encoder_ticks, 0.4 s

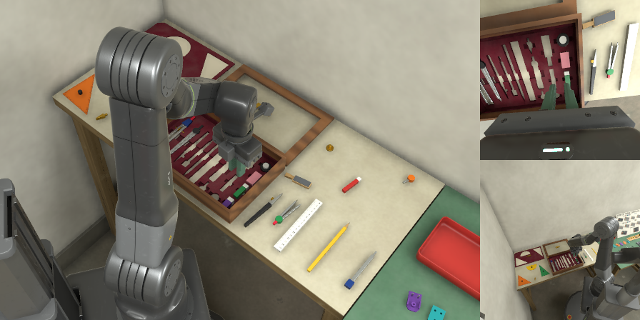R joints -56 22 111 1 48 24, 305 249 85, -1 0 -100, 53 -85 -1, 16. Torso joints 370. Base. Camera 109 -518 1148, 16 59 -79, 97 -25 0
1413,2293,3309,2054,2590,2318,16,370,0,0,2048

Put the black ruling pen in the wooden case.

1558,2302,3345,2046,2546,2194,23,370,0,0,2048
